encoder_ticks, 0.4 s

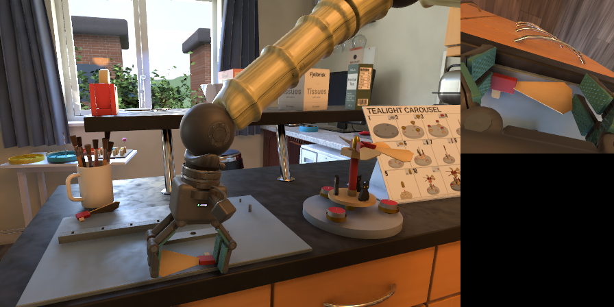R joints 116 29 46 115 98 44 -82, 662 -50 24, 7 15 -99, 38 91 17, 103. Torso joints 713. Base. Camera 293 206 311, 70 -68 -21, -69 -72 0
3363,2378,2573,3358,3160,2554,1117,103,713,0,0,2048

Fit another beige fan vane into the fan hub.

3371,2382,2577,3361,3168,2560,1113,93,713,0,0,2048
